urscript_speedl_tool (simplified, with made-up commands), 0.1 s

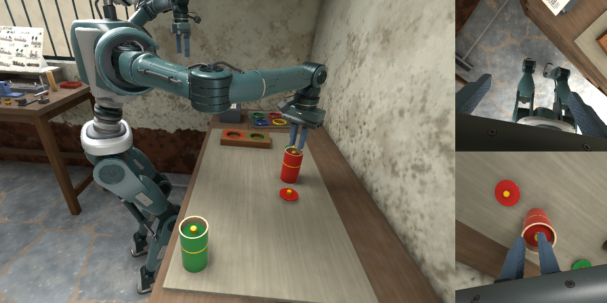R 228 340 640, 0 100 0, -69 0 72, 19. L -199 161 1156, 0 100 0, 44 0 -90, 110. Base. Camera 1321, 2 51 86, 100 -4 0

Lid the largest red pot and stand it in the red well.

right: speedl(in_tool([0.110, -0.075, 0.047, -0.01, 0.04, 0.00]), a=5)
right: rq_move(181)
left: speedl(in_tool([0.000, 0.000, 0.000, 0.00, 0.00, 0.00]), a=5)
left: rq_move(0)
set_base([0.000, 0.000, 0.00])
